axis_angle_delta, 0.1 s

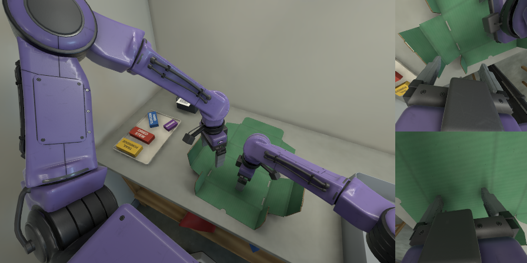R 485 69 15, 0 0 -100, 100 7 0, 92. L 429 196 156, -2 -7 -100, -52 -85 7, 92. Base. Head 34 49. Camera 113 43 663, 55 37 -75, 56 -83 0

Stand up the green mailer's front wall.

right position: 0.0 0.0 -0.8; rotation: 0.18 -0.63 -0.76 0.3; gripper: 9.2
left position: -3.4 0.2 -1.9; rotation: 0.11 -0.05 -0.99 30.7
base: 0.0 0.0 0.0
head: -0.1 0.0
